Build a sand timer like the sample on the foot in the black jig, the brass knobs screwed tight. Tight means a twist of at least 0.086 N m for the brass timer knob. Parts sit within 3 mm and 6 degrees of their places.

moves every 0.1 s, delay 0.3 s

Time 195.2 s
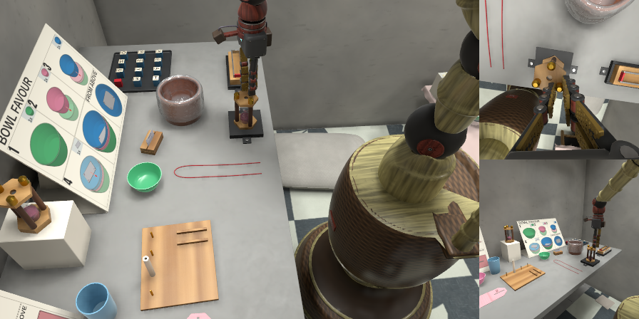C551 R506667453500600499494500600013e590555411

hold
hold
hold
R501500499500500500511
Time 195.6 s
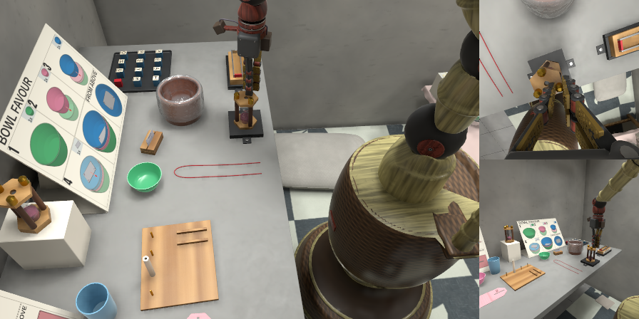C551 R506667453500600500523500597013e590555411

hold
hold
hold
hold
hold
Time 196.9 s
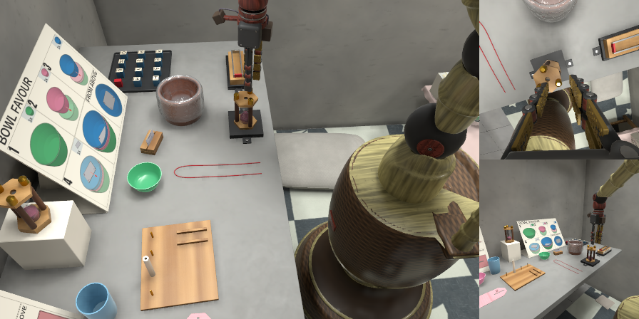C551 R506659453498600502518499598040e595554409

R501482500505483505500
R501483500505483505500
R500484501505484506500
R500486501505487505500
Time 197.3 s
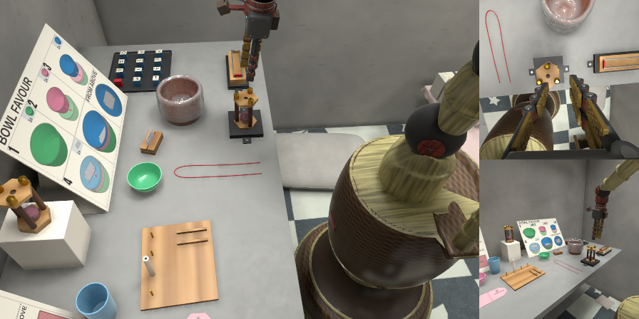C551 R506651453489599508494492599040e603552404

R501490500503491503500
R501495499501495502500
hold
R500501500500500500500
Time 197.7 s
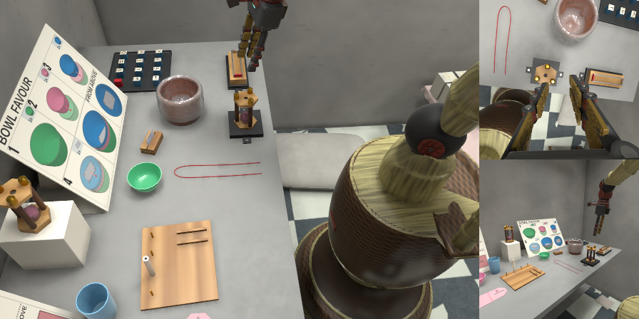C551 R506643453479597512472482594040e611552401

hold
hold
hold
hold
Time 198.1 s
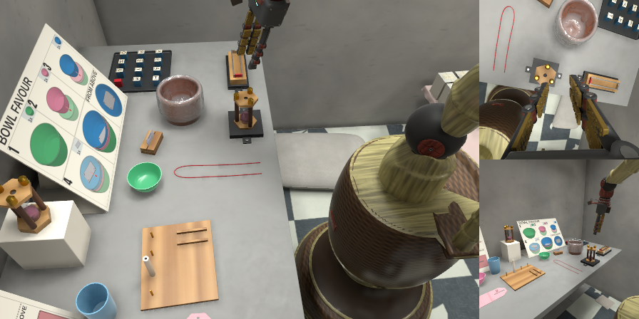C551 R506642453477597512468481593040e612552400

hold
hold
hold
hold
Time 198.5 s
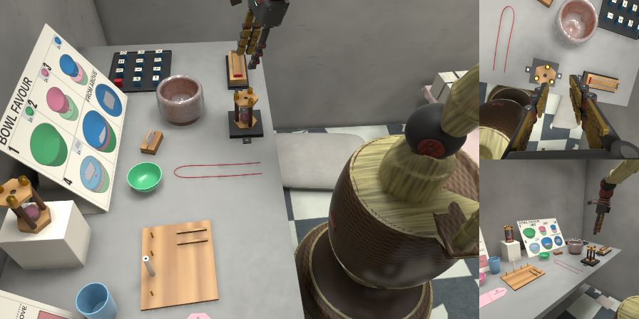C551 R506642453477597512468481593040e612552400

hold
hold
hold
hold
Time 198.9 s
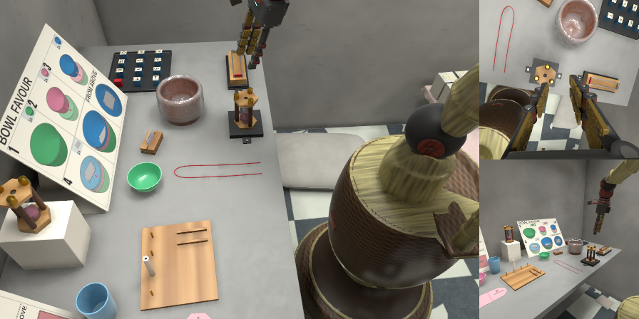C551 R506642453477597512468481593040e612552400

done
